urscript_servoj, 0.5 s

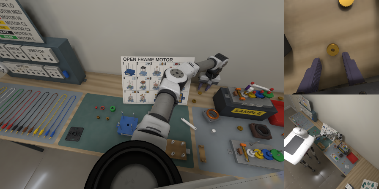R joints 25 85 97 44 88 82 134, 709 -502 48, -1 0 -100, 39 92 -1, 38. Torso joints 680. Base. Head -9 52. Camera 244 -11 665, 61 -9 -79, -15 -99 0
servoj([0.4296, 1.4819, 1.6936, 0.7720, 1.5333, 1.4228, 2.3363])
rq_move(166)
set_torso([0.680])
set_base([0.000, 0.000, 0.0000])
set_head([-0.1495, 0.9091])

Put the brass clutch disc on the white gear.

servoj([0.4288, 1.4788, 1.6957, 0.7763, 1.5362, 1.4171, 2.3329])
set_head([-0.1509, 0.9091])
